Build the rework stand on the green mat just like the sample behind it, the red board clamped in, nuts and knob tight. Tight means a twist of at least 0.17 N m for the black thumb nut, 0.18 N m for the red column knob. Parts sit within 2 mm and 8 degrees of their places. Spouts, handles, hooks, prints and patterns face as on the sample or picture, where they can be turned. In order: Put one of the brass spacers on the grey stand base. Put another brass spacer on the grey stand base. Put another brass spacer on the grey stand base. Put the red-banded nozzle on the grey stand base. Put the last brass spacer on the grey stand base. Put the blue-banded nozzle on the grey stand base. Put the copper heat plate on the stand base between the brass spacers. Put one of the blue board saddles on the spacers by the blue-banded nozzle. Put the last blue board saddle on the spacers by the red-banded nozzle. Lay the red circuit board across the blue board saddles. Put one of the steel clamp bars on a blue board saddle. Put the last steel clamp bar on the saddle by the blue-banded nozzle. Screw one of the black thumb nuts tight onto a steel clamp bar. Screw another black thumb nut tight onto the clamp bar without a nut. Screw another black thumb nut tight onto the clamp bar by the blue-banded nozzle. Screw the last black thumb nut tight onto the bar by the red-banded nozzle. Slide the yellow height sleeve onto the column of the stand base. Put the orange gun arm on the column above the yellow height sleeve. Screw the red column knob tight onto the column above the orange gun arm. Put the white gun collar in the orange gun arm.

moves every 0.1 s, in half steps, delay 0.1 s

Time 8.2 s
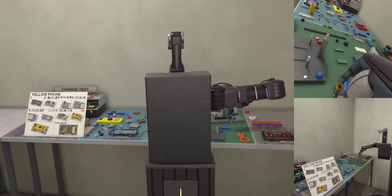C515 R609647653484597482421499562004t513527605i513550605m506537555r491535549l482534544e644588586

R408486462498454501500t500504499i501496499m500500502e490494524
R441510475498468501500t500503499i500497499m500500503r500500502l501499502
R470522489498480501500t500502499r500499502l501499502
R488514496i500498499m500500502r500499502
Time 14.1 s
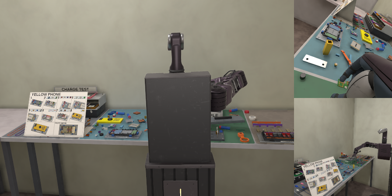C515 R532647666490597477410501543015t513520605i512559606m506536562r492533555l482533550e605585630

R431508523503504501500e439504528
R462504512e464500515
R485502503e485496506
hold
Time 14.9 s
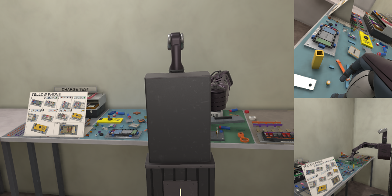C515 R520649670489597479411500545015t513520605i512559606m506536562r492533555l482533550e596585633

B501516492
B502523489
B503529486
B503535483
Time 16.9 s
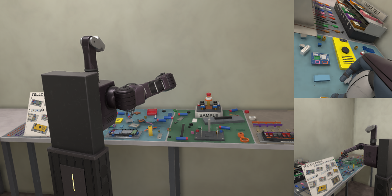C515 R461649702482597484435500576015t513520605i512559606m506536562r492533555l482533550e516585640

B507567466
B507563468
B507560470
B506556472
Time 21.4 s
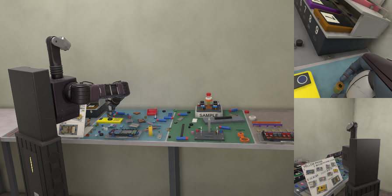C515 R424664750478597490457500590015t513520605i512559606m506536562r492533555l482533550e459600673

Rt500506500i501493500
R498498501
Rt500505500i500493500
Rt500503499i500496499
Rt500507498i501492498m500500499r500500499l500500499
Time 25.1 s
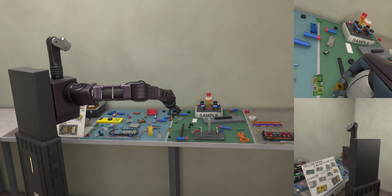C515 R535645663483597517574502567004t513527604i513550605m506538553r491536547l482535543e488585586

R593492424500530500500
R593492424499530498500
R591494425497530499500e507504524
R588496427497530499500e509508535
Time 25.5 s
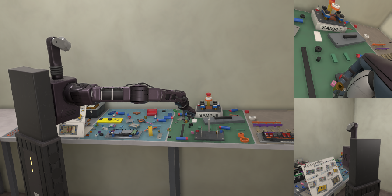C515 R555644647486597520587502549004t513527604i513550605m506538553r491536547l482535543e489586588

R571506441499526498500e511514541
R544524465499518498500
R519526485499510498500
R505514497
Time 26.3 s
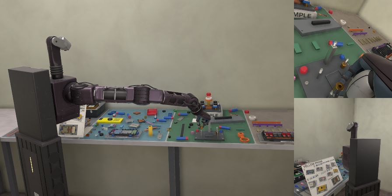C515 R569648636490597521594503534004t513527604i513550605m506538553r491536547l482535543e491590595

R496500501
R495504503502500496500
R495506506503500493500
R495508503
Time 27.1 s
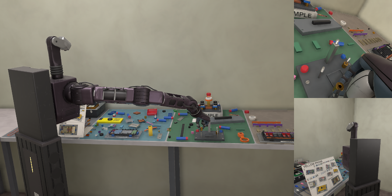C515 R569652636493597522594499534004t513527604i513550605m506538553r491536547l482535543e490592595

R496532501
R497538502502500499500
R498536501
R497526499
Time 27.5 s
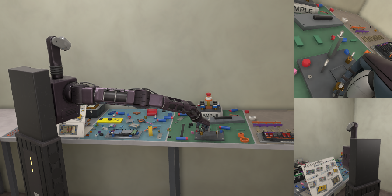C515 R569659637493597523594499534004t513527604i513550605m506538553r491536547l482535543e491596597

R497514499
hold
hold
Rt501507498i501493498
Rt500502499i500498499
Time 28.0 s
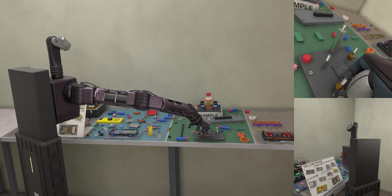C515 R569661636493597523594499534006t513526604i513551605m506538553r491536547l482535543e491598598

Rt500499500i500501500
Rt500497500i500503500
Rt500495500i500505500
Rt500494500i499507500m500498503r500500501l500500502
Rt500496500m500499503r500499505l500499503
Rm500499506r500500504l500500504
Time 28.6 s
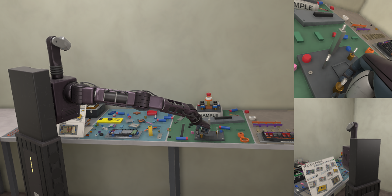C515 R569661636493597523594499534014t512520604i512557605m506536555r491535549l482534545e491598598

Ri500501500m500500505r500499502l500499503
Rm500500502r500500502l500500502
Rm500500502
Rl501500501
Rr500500502l501500501
R496492501m499500502
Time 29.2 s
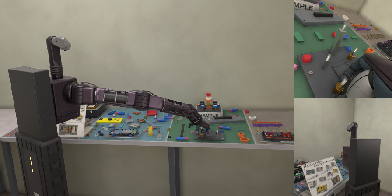C515 R569661636493597523594499534015t512520604i512558605m506536560r491535553l482534548e491598598

R496484501l500500501
R496464501
R493446505500498500500m500501501r500499501
R472442527500482500500
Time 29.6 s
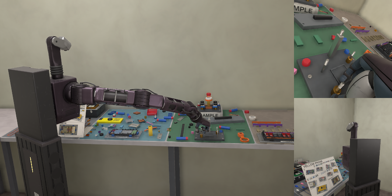C515 R569655637493597523594499534015t512520604i513559605m505536562r491534555l482534549e490594595

R450452554498462501500e495470482
R430472575498450501500e497484492
R420490589500444500500e502492503
R415500595501442502500
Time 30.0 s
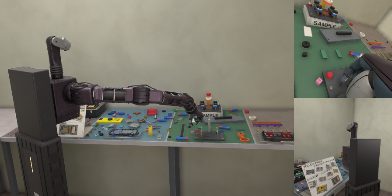C515 R556649651486597519578499563015t512520604i513559605m505537562r491534555l482534549e490589593

R413502596501442502500
R414504593500444500500
R411504593500444500500
R410502589501444502500
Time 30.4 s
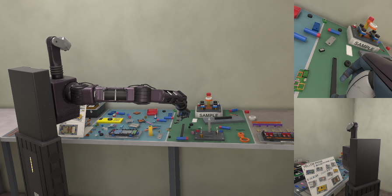C515 R538649670479597511546500589015t512520604i513559605m505537562r491534555l482534549e491591599

R405502585501442502500e506504551
R400502581500444500500
R394502576500444500500
R392502565500448500500
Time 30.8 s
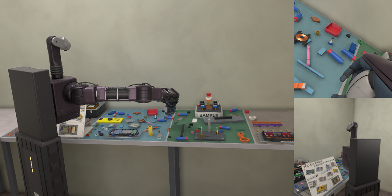C515 R517650687476597502506500600015t512520604i513559605m505537562r491534555l482534549e492592610

R390502559500452500500e500498546
R384502553500454500500
R381502546501456502500
R377504536501458502500
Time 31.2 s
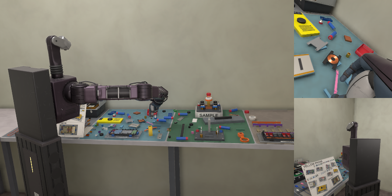C515 R493651698477597493472500596015t512520604i513559605m505537562r491534555l482534549e492592619

R376500532500458500500e496500539
R377500526500458500500e493496543
R375500523498456501500e490498553
R374502521498456501500e486500561
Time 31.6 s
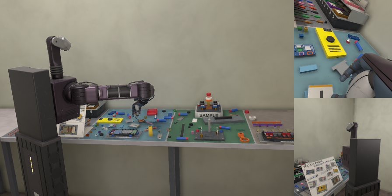C515 R467652703480597486443500582015t512520604i513559605m505537562r491534555l482534549e490592628

R374502521500458500500e483502563
R375502523500458500500e476506570
R376502520500458500500e469508578
R374502521501458502500e462508579
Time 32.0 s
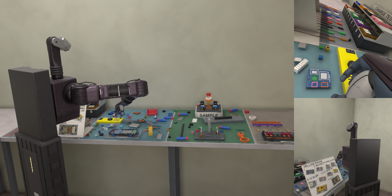C515 R441652708486597481420501560015t512520604i513559605m505537562r491534555l482534549e485592643

R376504520501458502500e453508586
R378504521500458500500
R389506518500462500500
R420522514500472500500
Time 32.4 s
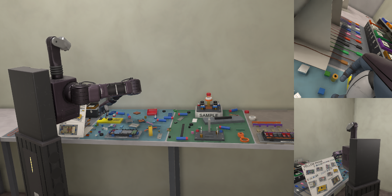C515 R416653712492597477406500534015t512520604i513559605m505537562r491534555l482534549e473595661

R456532506500482500500
R482524503500490500500
hold
hold
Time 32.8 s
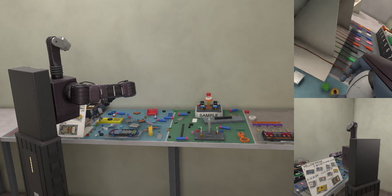C515 R410658713494597476403500525015t512520604i513559605m505537562r491534555l482534549e468599665

hold
R500506500
R502512499
R500522500
R499526498e497512499
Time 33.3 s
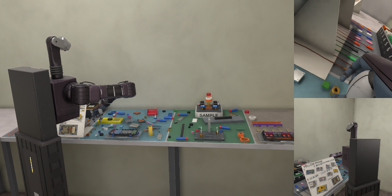C515 R410661713494597476403500525015t512520604i513559605m505537562r491534555l482534549e468600665

R497522499e497508499
R497512499e497504502
R497506499
hold
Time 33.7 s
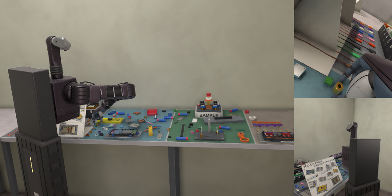C515 R410664713494597476403500525015t512520604i513559605m505537562r491534555l482534549e468602666

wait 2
R500500500t500504500i500496500l501499501
hold
Ri500496500
Rt500503500i500495500
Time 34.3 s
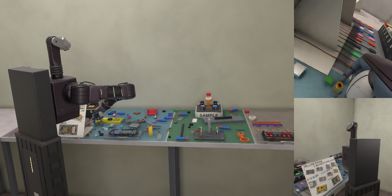C515 R411664713494597476403500525011t513523604i513556605m505537562r491534555l482533550e468602665

Rt500503500
hold
Rt500503500
Ri500496499
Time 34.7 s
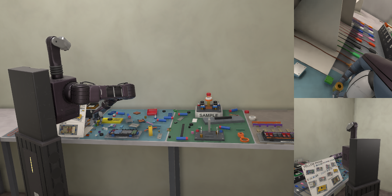C515 R411664713494597476403500525006t513525604i513552605m505537563r491534555l482533550e468602665

Rt501506498i502491497m500500497r500500498l500500498
Rt500504499i501493498
Ri501495499r500500497l500500498
Rt500505499m500500497l500500498
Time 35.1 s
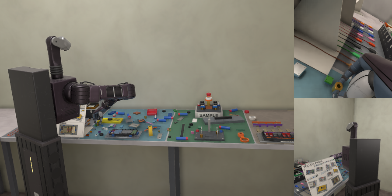C515 R411664713494597476403500525005t513526604i513549605m505537560r491534554l482533548e468602665

Rt501506499r500500498
Rm500500497r500500498l501501498
Ri500495499r500501498
R499482498500506500500l500501499
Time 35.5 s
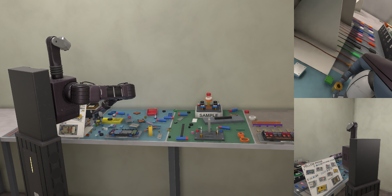C515 R411664713494597476403500525004t513526604i514550605m505537557r492533551l482533546e468602665

R501452497500514500500t500504499i500495499
R526438489500528500500i501496499
R567448471500544500500e567448425
R599466456500554500500t501503499m500500501e577454396
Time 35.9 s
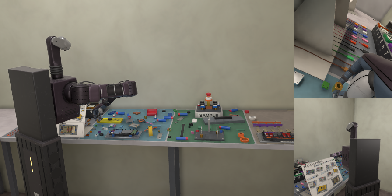C515 R414655711491597478408500539004t513526604i513550606m505537556r492534550l482534545e476593657

R612480452500558500500t500502500i500497499r500500501l501499501e568464387
R614490450500558500500t501501500i500498499m500500502e555470382
R614494450500558500500m500500502r500500502l500499502e544476380
R614492450498558501500i500499499m500500502r500500502e531482384
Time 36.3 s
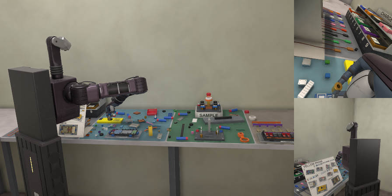C515 R438651701482597484433500574005t513525605i513550606m505537558r492534551l482533546e489587632

R612492452497556499500i500499500m500500502l500500502e520484391
R612494452499556498500t500503499i500498500e510484396
R612494452499558498500t500506498i501495498m500500499l501500500e503490403
R612492452499558498500i501495498r500500498l500501498e497492412
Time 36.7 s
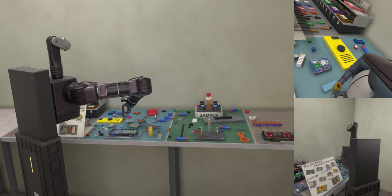C515 R463650692477597492469500595005t513526604i513551606m505537560r492534553l482533548e492584610

R612492452499556498500t500504499i501495499m500500498e493492415
R612494452499556498500t500507498i501493498e490500429
R612492452500558500500t501511497i502488496m500500497r500501498l500500498e488508433
R612492452500558500500t500510497i501490496r500500498l500501498e487510443
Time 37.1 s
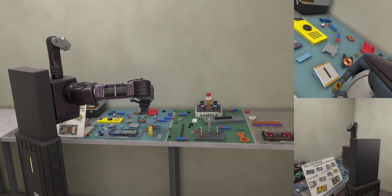C515 R487648682475597502511501599004t513527604i513550605m505537558r492534551l482534546e490584594

R612492452499556498500t500509498i501492498r500500498
R614492453499556498500t501508498i501493498m500500498r500501498l500501498
R614492453499558498500t501507498
R612492452499558498500t501505499i501494498l501500500
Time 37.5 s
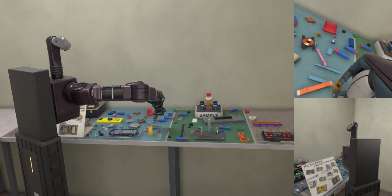C515 R512647672478597512551501586003t513527604i513550606m505537555r492535549l481535544e488585586

R612492452499556498500t501504499i501495499m500500501r500500501l501499501
R611492453499556498500t500503499i500497499m500500502r500499502l501499502
R612492454499558498500t500502499m500500503r500499503l500499502e506492520
R610492455499558498500i500498499m500500503l500499502e509496528
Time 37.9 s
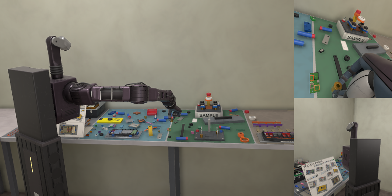C515 R536646662485597520581501558004t513526604i513550606m506537556r492535550l482534545e488585586

R613490456499558498500t500502500m500500503r500500502l500499502
R610494455498556501500t500505499i500496499
R607496458499554498500t501508498i501493498m499500500
R587506467499546498500t501507498m500500498r500500499l500501499
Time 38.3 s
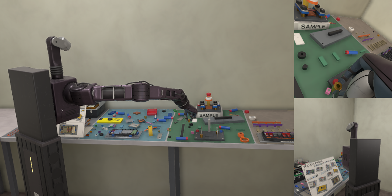C515 R561644652493597524598502520004t513526604i513550605m506537559r492534552l482533547e491586596

R551522482499532498500t501505499i501495499r500500498
R523526494499518498500t500504499
R506514501t500503499i500496499
R498502504499502498500i500497499m500500501r500500501
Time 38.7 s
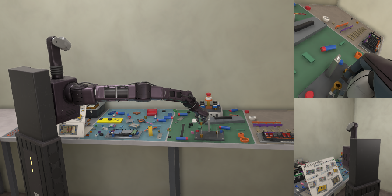C515 R572649648498597525600502499004t513527604i513550606m506537557r492534550l482534546e492589604

Rt500502499i500498499l501499501
Rt500502500m500500502r500500502
Rl500499502
Rt501505499i501495499l500500501
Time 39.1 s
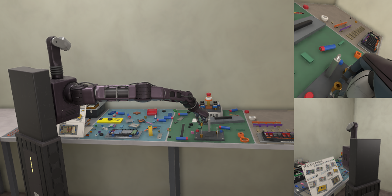C515 R572649648499597525600501499005t513526604i513550605m506537559r492534552l482533547e492589604

Rt501506499m500500499l500501500
R496498501t500504499r500500499l500501499
Rt500503499i500497499
Rt500502499
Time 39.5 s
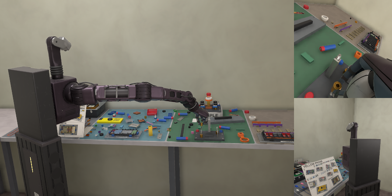C515 R571649648499597524600501499004t513526604i513550606m506537558r492534552l482534547e492589604

R496496501i500498499m500500501r500500501l500499501
Rt500502500
R497498499502500499500m500500502
R496502498509500496500t501505499i501496499m500500501
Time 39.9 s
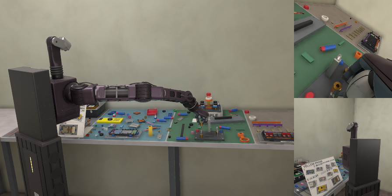C515 R571648649499597525600501499005t513526605i513550605m506537559r492534553l482533548e492589604

R495504496515500494500m500500499
R495506496512500496500t500504499i500497500
R496506498t500502499i500498499m500500499
R497508502i500498499m500500501
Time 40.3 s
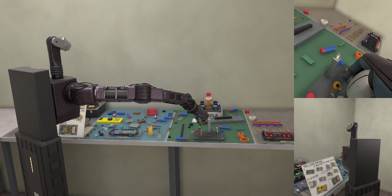C515 R571650648501595532600499499004t513527604i513550606m506537559r492534553l482533548e491590600

R497510502
R497520499t500504499i500497499
R497532499t500508498i501493498m500500499
R497538499t501509498i502491498m500500497r499500498l501501498
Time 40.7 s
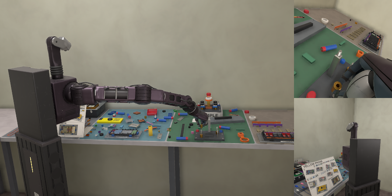C515 R571654648501595532600499499004t513526604i513550605m506537560r492534553l482533548e492593602

R497536499
R496526501t501507498m500500497r500500498
R496514501t501505499i500494498r500500498l500500498
Rt501504499i500496498r500501498
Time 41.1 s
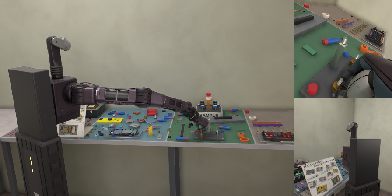C515 R571661648501595532600499499003t513527604i514549606m506537556r492534551l482534546e492596604

Rt501503500i500497499m500500501r500501500l500501500
R497500499t501502499i500498499r500500502l500500501
Rm500500503l500499502
Ri500498500r500499502l500499502
